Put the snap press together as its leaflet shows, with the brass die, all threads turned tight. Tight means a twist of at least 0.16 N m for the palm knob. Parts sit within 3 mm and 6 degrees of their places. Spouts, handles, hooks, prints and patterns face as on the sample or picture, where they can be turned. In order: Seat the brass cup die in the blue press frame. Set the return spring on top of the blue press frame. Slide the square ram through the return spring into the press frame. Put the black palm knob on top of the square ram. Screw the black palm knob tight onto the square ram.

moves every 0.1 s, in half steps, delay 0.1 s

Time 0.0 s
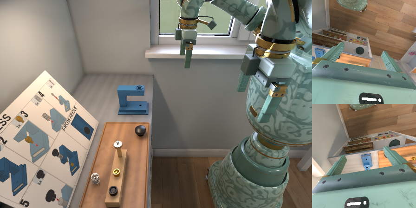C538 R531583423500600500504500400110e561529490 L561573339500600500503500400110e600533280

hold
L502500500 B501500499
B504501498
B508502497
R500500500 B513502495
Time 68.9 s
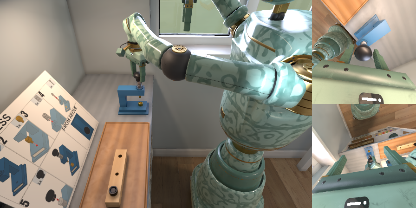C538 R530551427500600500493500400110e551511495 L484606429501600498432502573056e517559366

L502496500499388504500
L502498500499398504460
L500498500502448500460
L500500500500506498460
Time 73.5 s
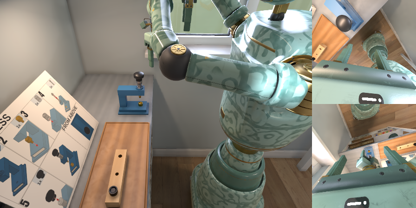C538 R530551427500600500493500400110e551512495 L507590429501600499584500555066e516556361

hold
hold
hold
hold
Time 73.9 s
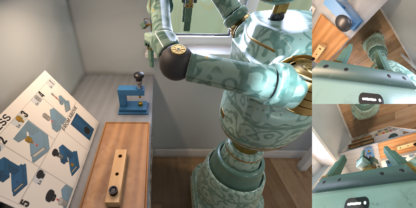C538 R530551427500600500493500400110e551512495 L507590429501600499584500555066e516556361

hold
hold
hold
hold
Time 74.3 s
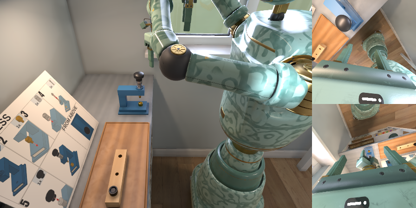C538 R530551427500600500493500400110e551512495 L507590429501600499584500555066e516556361

done
